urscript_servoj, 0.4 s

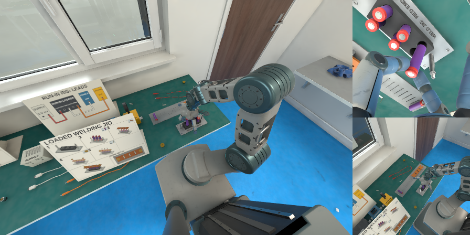R joints 105 -117 15 126 1 29 -82, 364 -93 106, 16 2 -99, -7 100 0, 14, tips 0 -16 157, 111 0 149, 0 17 157, -110 0 148. Torso joints 543. Base. Head -23 57. Camera 4 136 771, 50 -21 -84, -39 -92 0
servoj([1.8274, -2.0410, 0.2699, 2.2073, 0.0227, 0.4991, -1.4365])
rq_move(233)
set_thumb([0.000, -0.016, 0.157])
set_index([0.111, 0.000, 0.149])
set_middle([0.000, 0.017, 0.157])
set_ring([-0.110, 0.000, 0.148])
set_torso([0.543])
set_base([0.000, 0.000, 0.0000])
set_head([-0.3987, 1.0004])

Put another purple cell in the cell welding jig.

servoj([1.7893, -2.0062, 0.3126, 2.1660, 0.0172, 0.5494, -1.4305])
rq_move(254)
set_thumb([0.000, -0.013, 0.156])
set_index([0.110, 0.000, 0.149])
set_middle([0.000, 0.011, 0.155])
set_base([0.000, 0.000, -0.0001])
set_head([-0.3984, 0.9992])
